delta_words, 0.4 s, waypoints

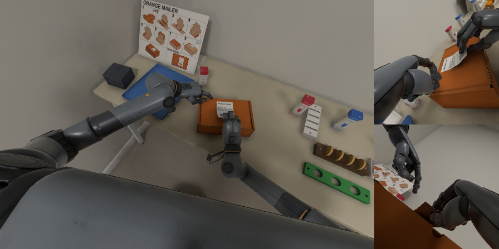R 171 568 365, 10 41 91, -3 -91 41, 0, tips 16 41 123, 24 53 123, 6 53 124, -14 43 57. L 48 558 435, 27 96 11, -88 29 -37, 0, tips 35 -78 94, 30 -110 121, 6 -40 65, -13 -38 59. Base. Camera 671, 0 87 50, 100 0 0

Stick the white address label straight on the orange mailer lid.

R right 0 tipaway 0t500508497i499493497m500495497r500500500 L right 36 down 15 near 4t500500500i500500500m500500500r500500500 B500500500
